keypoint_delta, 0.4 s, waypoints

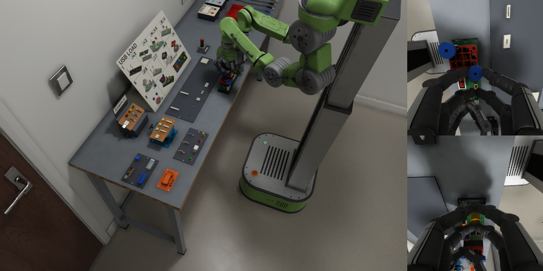R 161 1093 1227, -15 94 -32, 92 1 -40, 0, tips 18 -7 146, 18 6 146, -18 5 145, -18 -8 145. L 103 1064 1157, 0 100 0, -87 1 49, 19, tips 19 18 146, 18 -18 147, -18 -5 142, -18 7 143. Base. Camera 1997, 0 81 58, 100 1 0

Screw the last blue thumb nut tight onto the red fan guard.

R500508499503502502503501502t500503499i500497499m500496500r500503500 L509500488529500505468500495t500489496i500518494m500504498r500496497 B500500500
